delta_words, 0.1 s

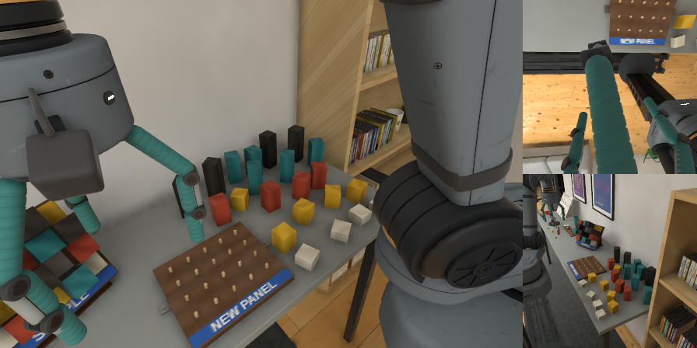R -147 221 174, 0 100 1, 15 -1 99, 128. Base. Camera 557, -3 57 82, 100 5 0

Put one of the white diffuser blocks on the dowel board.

R down 6 near 7 tipnear 1 ccw 1 B500500500
